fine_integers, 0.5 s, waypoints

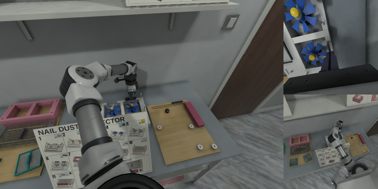R 854 -72 69, -1 6 -100, 100 1 -1, 3. Base. Camera 250 -18 672, 70 -15 -70, -21 -98 0
85369,-7230,6895,-21736,-22035,-506,272,0,0,0

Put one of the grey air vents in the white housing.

85382,-7023,6416,-22010,-22322,80,0,-4,-1,0
